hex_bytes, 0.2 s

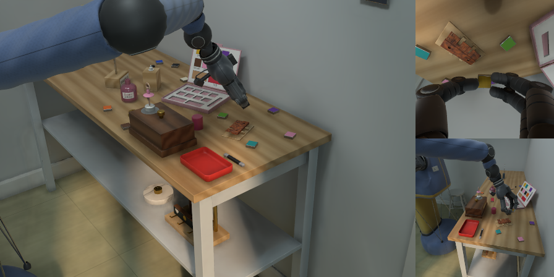R 84 636 1375, 47 85 24, -27 -12 96, 20, tips 0 -23 158, 15 20 160, -15 20 160. Base. Camera 717, -1 49 87, 100 3 0

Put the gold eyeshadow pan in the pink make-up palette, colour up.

8B2A827B67806D964DF73800800800800800800800800800800800800
